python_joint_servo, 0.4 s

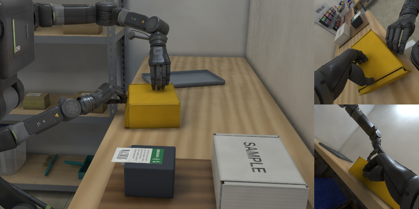R joints 3 20 -40 115 -12 -6 27, 410 44 862, 63 57 -52, 38 36 85, 0, tips 15 43 125, 21 56 126, 4 54 126, -12 47 119, -25 52 109. L joints 93 31 -96 76 -61 57 130, 538 71 918, 1 -1 -100, -8 100 -1, 63, tips 14 -8 124, 21 -84 125, 4 -86 125, -12 -86 122, -28 -88 109. Torso joints 270. Base. Camera 590 -1313 1302, -3 95 -32, 100 3 1
right.servo_j([0.059, 0.353, -0.703, 2.000, -0.218, -0.105, 0.477])
right.gripper.move(0.000)
right.move_thumb(0.015, 0.043, 0.125)
right.move_index(0.021, 0.056, 0.126)
right.move_middle(0.004, 0.054, 0.126)
right.move_ring(-0.012, 0.047, 0.119)
right.move_little(-0.025, 0.052, 0.109)
left.servo_j([1.619, 0.548, -1.674, 1.334, -1.072, 0.987, 2.262])
left.gripper.move(0.063)
left.move_thumb(0.014, -0.008, 0.124)
left.move_index(0.021, -0.084, 0.125)
left.move_middle(0.004, -0.086, 0.125)
left.move_ring(-0.012, -0.086, 0.122)
left.move_little(-0.028, -0.088, 0.109)
torso.move(0.270)
base.move(0.000, 0.000, 0.000)

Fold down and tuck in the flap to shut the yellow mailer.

right.servo_j([0.073, 0.359, -0.708, 1.988, -0.207, -0.104, 0.484])
right.move_thumb(0.016, 0.054, 0.120)
right.move_index(0.021, 0.048, 0.123)
right.move_middle(0.004, 0.049, 0.124)
right.move_ring(-0.013, 0.051, 0.122)
right.move_little(-0.028, 0.054, 0.109)
left.servo_j([1.638, 0.539, -1.664, 1.270, -1.059, 0.991, 2.303])
left.gripper.move(0.060)
left.move_thumb(0.018, -0.009, 0.124)
left.move_middle(0.006, -0.085, 0.126)
left.move_little(-0.028, -0.087, 0.109)
